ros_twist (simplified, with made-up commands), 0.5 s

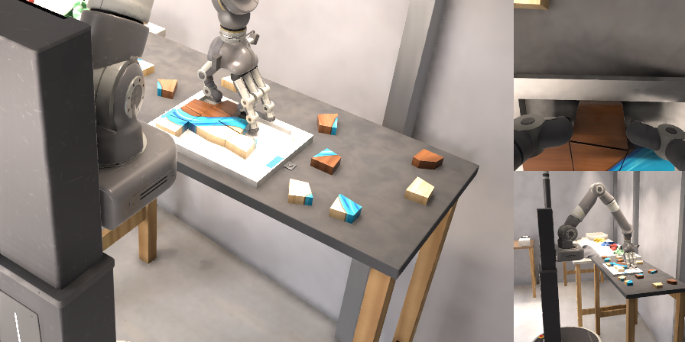R 556 74 36, 3 0 -100, -4 -100 0, 47, tips 0 -36 159, 30 99 175, 0 35 161, -30 95 176. Base. Camera -679 -729 926, 70 40 -59, 55 -83 9

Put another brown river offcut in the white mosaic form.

twist: {linear: {x: 0.001, y: 0.009, z: 0.028}, angular: {x: 0.01, y: 0.00, z: 0.02}}
gripper: {position: 0.048}
thumb: {thumb_x: 0.000, thumb_y: 0.000, thumb_z: 0.000}
index: {index_x: 0.000, index_y: -0.007, index_z: 0.002}
middle: {middle_x: 0.000, middle_y: 0.000, middle_z: 0.000}
ring: {ring_x: 0.000, ring_y: 0.000, ring_z: 0.000}
cmd_vel: {linear: {x: 0.000, y: 0.000}, angular: {z: 0.000}}
